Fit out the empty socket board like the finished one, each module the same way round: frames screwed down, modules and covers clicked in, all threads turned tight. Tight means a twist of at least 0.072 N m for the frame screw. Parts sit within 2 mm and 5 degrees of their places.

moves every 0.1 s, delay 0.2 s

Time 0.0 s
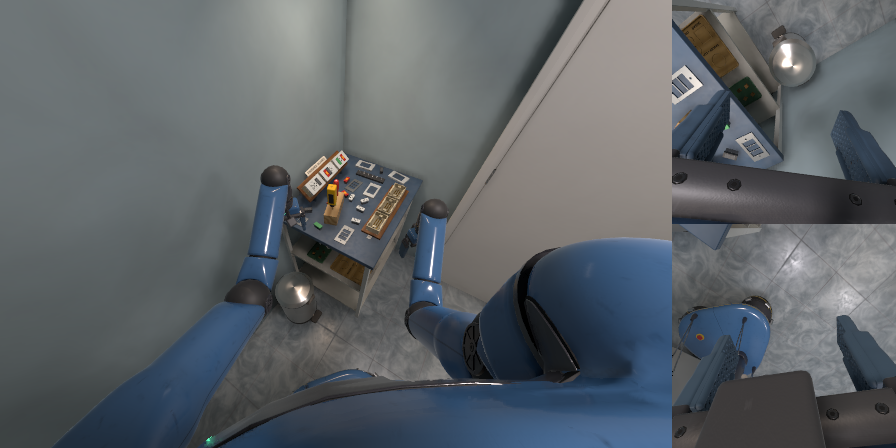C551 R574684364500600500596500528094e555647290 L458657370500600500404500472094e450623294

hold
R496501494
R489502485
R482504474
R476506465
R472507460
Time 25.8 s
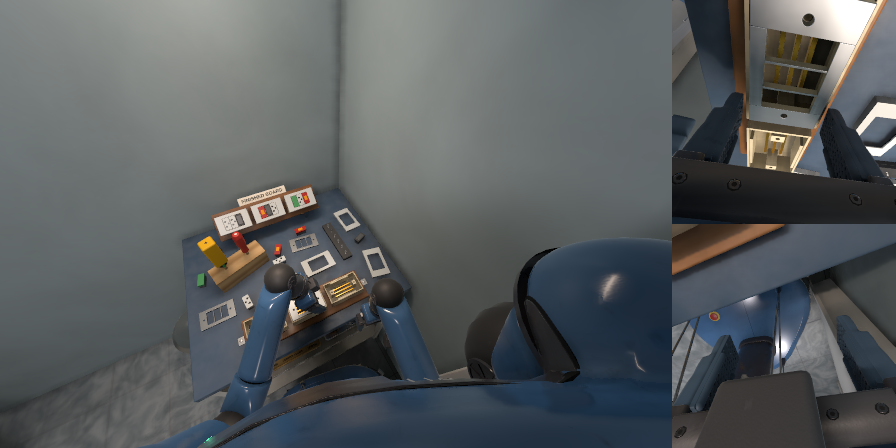C551 R530689302500600500596500528094e558649229 L484679317531594515458500591072e446653237

hold
R500499501500501500481 L500499500500499500500
R499493505502503500500 L498496500500496500500
R499486512504507500500 L493493500501493499500
R498482525509515500500 L480493499501486498500
R497481536513522500500 L467493499501480498500
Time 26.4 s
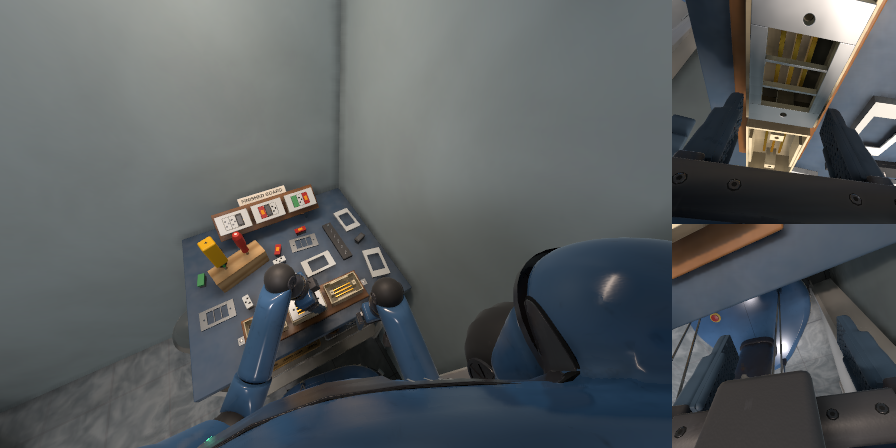C551 R530687303500600502597499525094e557649231 L483678317531594516454500589072e446653236

R495479542515526501500 L460493499502475498500
R494477545515527503500 L456493499503471497500
R491479547515528505500 L455493500504469497500
R487483549513527506500 L455493500504470498500
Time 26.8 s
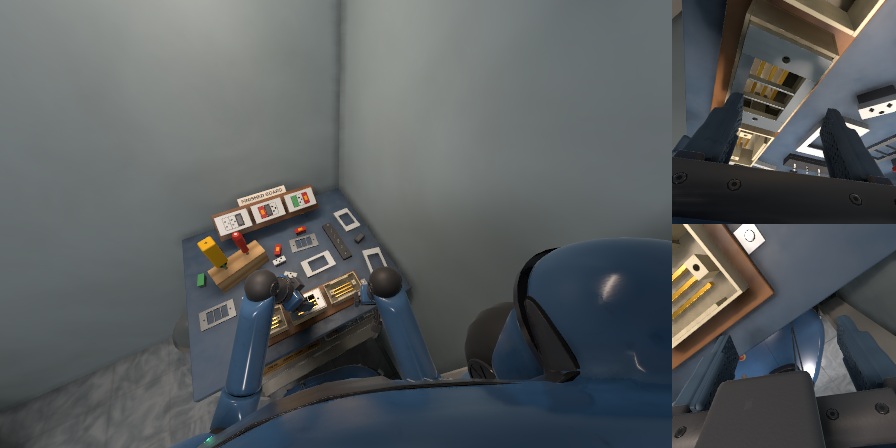C551 R529680317502598518600498495094e555651237 L471675317528592526432500573072e444654230

R481492547508524507500 L454493499504470499500
R475501545504520508500 L454494499504470499500
R470507542501516508500 L456494499504471499500
R467510539498514508500 L459494498503473500500
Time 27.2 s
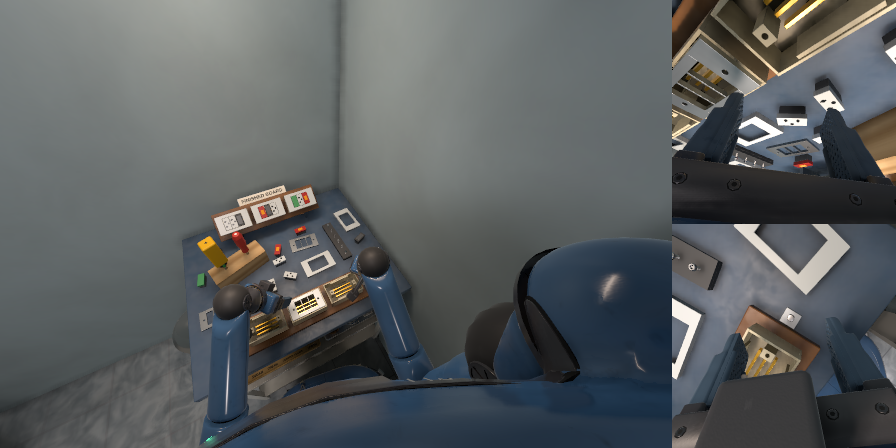C551 R521673341505594534588512454075e547654258 L448672317513589543404500529072e444653218

R466511537496514507500 L467495498503479501500
R466511535495515507500 L477496499502485501500
R464512534494516507500 L489498499501492500500
R463512532493517506500 L497499500
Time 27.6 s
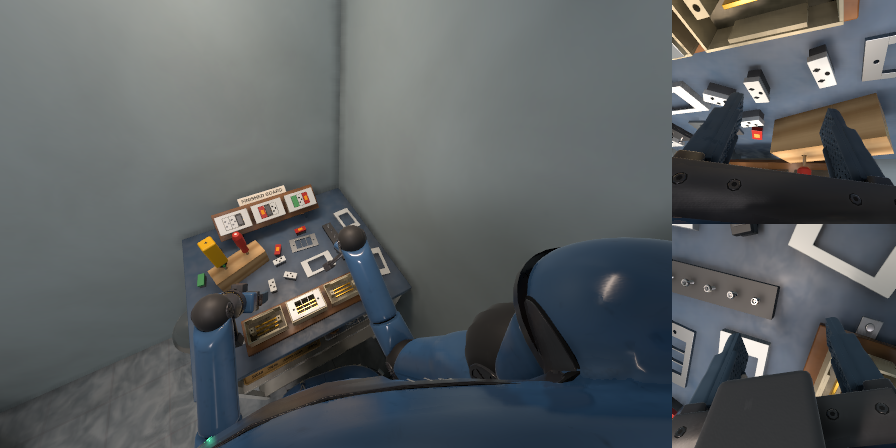C551 R507678358502595530573519434075e538651277 L432670316497587550400500493072e446653216

R461510531492519506500
R459507529491520505500
R459503526490522504500
R460499522490522504500
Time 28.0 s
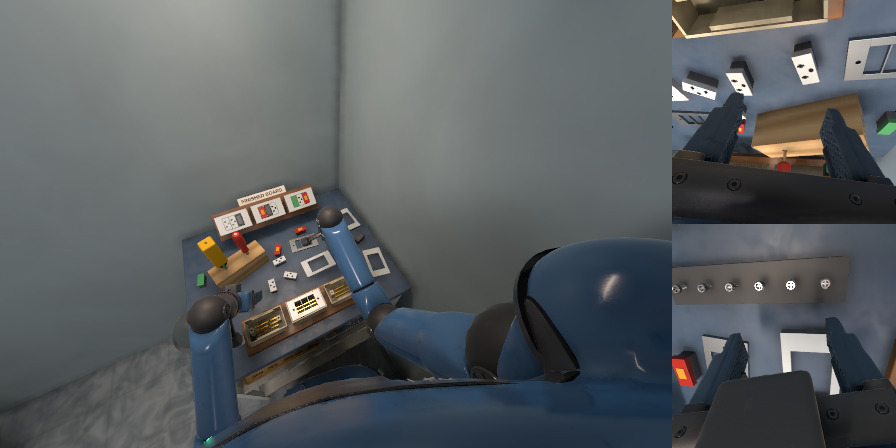C551 R491682372500598518550516415075e526642296 L430669316495587550401500489072e446653216

R468497515492518503500
R478496508495513501500
R488497503497507501500
R495498501499503501500
